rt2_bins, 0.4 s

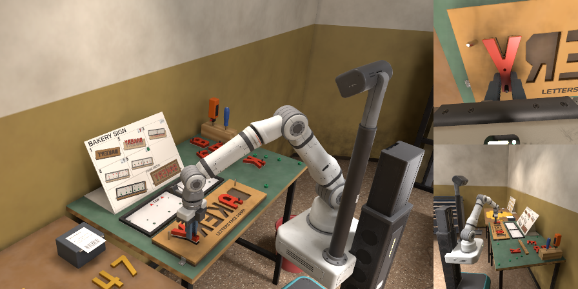R 263 549 872, -1 -1 -100, 25 -97 0, 17. Base. Camera -559 1229 1762, 65 -61 -45, -66 -75 6

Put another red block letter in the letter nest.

0 128 128 125 128 128 128 234 128 128 128
